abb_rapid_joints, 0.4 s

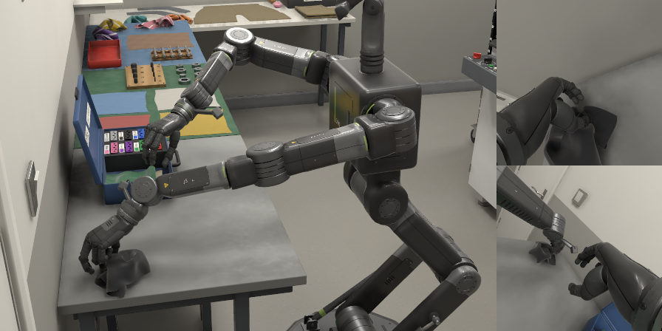R joints 107 30 -111 93 47 -20 61, 603 7 1041, 35 31 -88, 66 58 47, 44, tips 15 18 124, 24 76 126, 6 76 125, -10 41 66, -21 40 59. L joints 83 4 -101 15 61 -42 53, 774 224 873, 16 7 -98, -91 -37 -18, 34, tips 15 -22 125, 23 -72 125, 6 -71 126, -10 -40 66, -21 -39 60. Torso joints 291. Base. Camera 671 1631 1808, -17 -88 -44, -98 19 -1
T_ROB_R: MoveAbsJ [106.7,30.0,-110.9,93.5,47.0,-20.2,61.1], vmax, fine, tool0;
T_ROB_R: g_MoveTo 43.6;
T_ROB_R: Set_thumb [15.3,17.5,124.0];
T_ROB_R: Set_index [23.7,76.0,125.5];
T_ROB_R: Set_middle [6.3,76.3,125.1];
T_ROB_R: Set_ring [-9.8,40.5,65.9];
T_ROB_R: Set_little [-21.0,39.5,59.5];
T_ROB_L: MoveAbsJ [82.5,3.5,-100.5,14.5,61.3,-41.7,53.0], vmax, fine, tool0;
T_ROB_L: g_MoveTo 34.4;
T_ROB_L: Set_thumb [14.6,-22.1,124.7];
T_ROB_L: Set_index [23.3,-71.6,125.2];
T_ROB_L: Set_middle [6.3,-71.4,125.8];
T_ROB_L: Set_ring [-9.8,-40.3,65.7];
T_ROB_L: Set_little [-20.8,-39.5,59.5];
Set_torso [290.9];
Set_base [0.0,0.0,0.0];

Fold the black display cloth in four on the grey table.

T_ROB_R: MoveAbsJ [106.5,30.0,-110.9,93.4,46.8,-20.3,61.2], vmax, fine, tool0;
T_ROB_R: Set_thumb [15.4,17.3,124.0];
T_ROB_R: Set_middle [6.3,75.8,125.0];
T_ROB_R: Set_ring [-9.8,40.4,65.2];
T_ROB_R: Set_little [-20.7,39.6,59.6];
T_ROB_L: MoveAbsJ [81.4,-1.4,-96.5,3.9,64.3,-39.8,44.5], vmax, fine, tool0;
T_ROB_L: g_MoveTo 23.4;
T_ROB_L: Set_thumb [14.6,-28.1,123.7];
T_ROB_L: Set_index [23.3,-67.6,125.2];
T_ROB_L: Set_middle [6.3,-65.4,124.8];
T_ROB_L: Set_ring [-9.9,-39.6,65.7];
T_ROB_L: Set_little [-20.5,-39.5,59.6];
